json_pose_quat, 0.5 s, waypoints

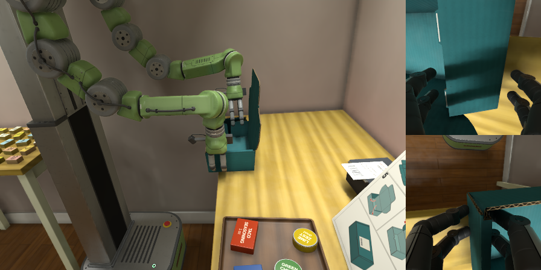R 492 -127 25, 0 20 -98, -3 98 20, 6, tips 18 -12 144, 18 10 144, -18 11 144, -18 -11 144. L 556 146 76, 4 -24 -97, -4 97 -24, 109, tips 18 63 147, 18 -63 147, -18 -63 147, -18 63 147. Base. Camera 574 -867 521, -15 88 -44, 99 12 -10
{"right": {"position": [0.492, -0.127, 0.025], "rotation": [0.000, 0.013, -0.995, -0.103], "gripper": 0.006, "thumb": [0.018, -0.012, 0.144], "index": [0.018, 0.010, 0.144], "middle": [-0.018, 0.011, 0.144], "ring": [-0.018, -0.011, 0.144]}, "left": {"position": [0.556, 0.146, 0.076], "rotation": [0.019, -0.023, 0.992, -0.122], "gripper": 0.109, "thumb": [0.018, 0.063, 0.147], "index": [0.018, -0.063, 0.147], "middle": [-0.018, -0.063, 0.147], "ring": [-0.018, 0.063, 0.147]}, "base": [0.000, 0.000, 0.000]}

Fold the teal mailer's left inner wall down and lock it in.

{"right": {"position": [0.491, -0.126, 0.023], "rotation": [0.001, 0.013, -0.995, -0.103], "gripper": 0.000, "thumb": [0.018, -0.009, 0.143], "index": [0.020, 0.007, 0.142], "middle": [-0.016, 0.005, 0.141], "ring": [-0.016, -0.009, 0.144]}, "left": {"position": [0.556, 0.136, 0.079], "rotation": [0.020, -0.023, 0.992, -0.121], "gripper": 0.097, "thumb": [0.018, 0.054, 0.147], "index": [0.018, -0.054, 0.147], "middle": [-0.018, -0.054, 0.147], "ring": [-0.018, 0.054, 0.147]}}
